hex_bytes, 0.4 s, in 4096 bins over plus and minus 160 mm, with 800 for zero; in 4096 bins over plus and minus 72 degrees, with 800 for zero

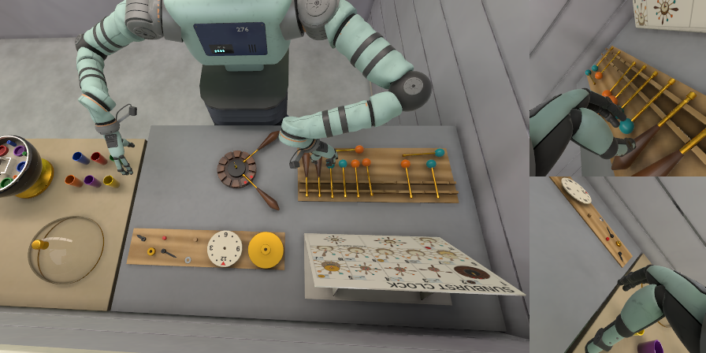R -495 779 371, -1 100 0, 7 0 -100, 81, tips 13 -10 103, 18 89 104, 3 90 105. L 139 807 353, 0 100 0, -100 0 3, 26, tips 12 -20 104, 20 -58 105, 5 -59 105. Base. Camera 1619, -6 93 36, 100 6 0

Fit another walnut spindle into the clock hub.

8008008008008008000008008008008008008008008008007F982B97A80380980DAC9800800800800800800800800800800800800
